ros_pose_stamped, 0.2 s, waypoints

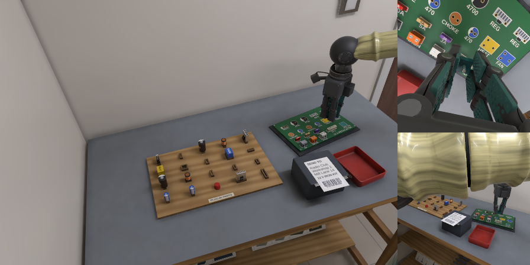R 612 -501 91, 0 0 -100, 14 -99 0, 19. Base. Camera 170 311 766, 65 -40 -65, -59 -80 -9
pose: {position: {x: 0.6116, y: -0.5006, z: 0.0910}, orientation: {x: -0.997, y: -0.072, z: -0.002, w: 0.001}}
gripper: {position: 0.0193}
base: {forward: 0.0000, left: 0.0000, turn_left: 0.000}

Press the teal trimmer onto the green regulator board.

pose: {position: {x: 0.5941, y: -0.5463, z: 0.0773}, orientation: {x: -0.999, y: 0.046, z: 0.000, w: -0.003}}
gripper: {position: 0.0104}
base: {forward: 0.0001, left: 0.0001, turn_left: 0.000}
